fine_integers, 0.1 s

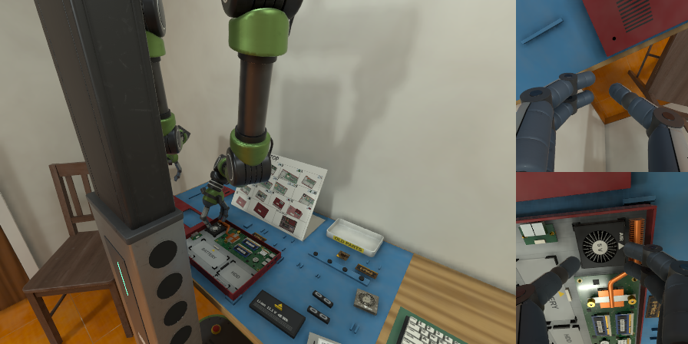R 214 147 61, 0 0 -100, 100 0 0, 47, tips 0 -33 145, 12 31 146, -12 31 146. L 264 561 106, 0 0 -100, -87 50 0, 15, tips 0 16 146, 12 -16 147, -12 -16 146. Base. Camera -275 -534 652, 67 61 -41, 67 -74 0
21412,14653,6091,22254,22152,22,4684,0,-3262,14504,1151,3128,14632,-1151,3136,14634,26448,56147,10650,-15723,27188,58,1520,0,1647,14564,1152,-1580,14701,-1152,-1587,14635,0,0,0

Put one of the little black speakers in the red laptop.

21543,10475,7011,23500,21140,-300,2535,0,-2122,14505,1151,1910,14632,-1152,1917,14634,26458,56116,10671,-15704,27208,74,1508,0,1720,14537,1152,-1547,14690,-1151,-1597,14631,1,5,0
